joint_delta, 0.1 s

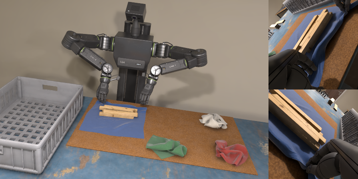R joints 107 37 -126 125 46 -64 104, 477 -110 20, 0 0 -100, 100 0 0, 0, tips 13 36 104, 18 43 106, 4 41 106, -10 38 102, -23 40 91. L joints 106 53 -120 132 53 -54 69, 433 131 40, -7 2 -100, -91 40 7, 36, tips 12 -15 104, 18 -64 105, 3 -64 105, -10 -64 102, -23 -66 92. Torso joints 620. Base. Camera 1961 168 807, -91 -6 -41, -11 99 10

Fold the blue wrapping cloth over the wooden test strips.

Rt506537474i496476487m500488493r500500500l499501501 L519511477476545582371500t500500500i500500500m500500500r500500500l500500500 B500500500
